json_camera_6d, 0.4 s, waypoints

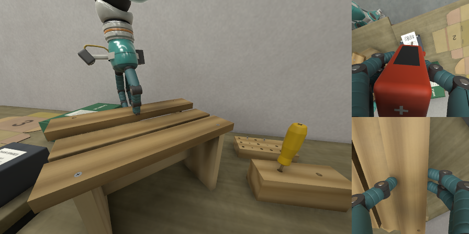R -108 -24 316, 9 96 28, -54 -19 82, 44, tips 0 -30 143, 12 32 146, -12 32 146. L -446 -187 104, 4 94 34, -83 -16 53, 35, tips 0 23 143, 12 -28 147, -12 -28 147. Base. Head 0 22. Camera 1068, 0 -93 -38
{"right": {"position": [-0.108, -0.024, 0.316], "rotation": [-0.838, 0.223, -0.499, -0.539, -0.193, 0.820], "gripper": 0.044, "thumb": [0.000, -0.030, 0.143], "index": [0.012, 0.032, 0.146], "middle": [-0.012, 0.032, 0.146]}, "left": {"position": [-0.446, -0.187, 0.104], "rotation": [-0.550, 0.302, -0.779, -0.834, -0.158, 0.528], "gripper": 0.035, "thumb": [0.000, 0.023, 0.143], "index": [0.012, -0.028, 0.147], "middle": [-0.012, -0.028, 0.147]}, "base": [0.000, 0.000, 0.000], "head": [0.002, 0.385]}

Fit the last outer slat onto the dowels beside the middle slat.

{"right": {"position": [-0.110, -0.025, 0.316], "rotation": [-0.842, 0.215, -0.494, -0.532, -0.187, 0.826], "gripper": 0.030, "thumb": [0.000, 0.010, 0.123], "index": [0.012, -0.002, 0.134], "middle": [-0.012, -0.002, 0.134]}, "left": {"position": [-0.445, -0.188, 0.103], "rotation": [-0.550, 0.302, -0.779, -0.834, -0.158, 0.528], "gripper": 0.020, "thumb": [0.000, -0.019, 0.117], "index": [0.012, 0.012, 0.129], "middle": [-0.012, 0.012, 0.129]}, "base": [0.000, 0.000, 0.000], "head": [0.003, 0.385]}
